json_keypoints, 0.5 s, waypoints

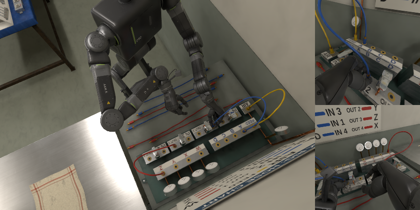R 443 -135 180, 61 33 -72, 52 -85 5, 13, tips 15 27 124, 15 67 125, 6 43 74, -10 40 66, -22 39 60. L 594 -74 68, 32 -62 -72, -89 -46 0, 0, tips 15 -37 124, 16 -57 126, 7 -44 63, -10 -42 56, -22 -42 51. Base. Camera 595 -443 1076, -29 24 -93, 76 65 -7
{"right": {"points": [369.6, -175.0, 265.8, 434.7, -121.2, 179.0, 451.6, -149.1, 180.6], "thumb": [15.2, 27.2, 124.4], "index": [14.9, 66.6, 125.3], "middle": [6.5, 43.3, 74.1], "ring": [-9.9, 40.2, 66.0], "little": [-21.5, 38.8, 59.8]}, "left": {"points": [555.4, 0.7, 153.6, 584.7, -78.3, 67.7, 602.5, -69.2, 67.6], "thumb": [14.7, -36.6, 123.5], "index": [16.1, -57.5, 125.8], "middle": [6.6, -44.4, 62.8], "ring": [-9.7, -42.0, 56.2], "little": [-21.7, -41.7, 51.3]}, "base": [0.0, 0.0, 0.000]}

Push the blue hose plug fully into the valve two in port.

{"right": {"points": [369.8, -175.2, 266.2, 434.4, -120.7, 179.4, 451.4, -148.8, 180.7], "thumb": [14.9, 27.4, 123.9], "index": [14.8, 66.2, 125.2], "middle": [6.4, 43.4, 74.3], "ring": [-9.9, 40.2, 65.7], "little": [-21.3, 38.7, 59.8]}, "left": {"points": [555.3, -2.1, 153.6, 583.9, -81.5, 67.7, 602.9, -71.7, 67.6], "thumb": [17.4, -51.5, 118.5], "index": [19.0, -38.4, 118.8], "middle": [6.6, -45.4, 61.8], "ring": [-9.8, -42.1, 55.8], "little": [-21.7, -42.7, 50.3]}, "base": [-0.1, 0.2, 0.001]}
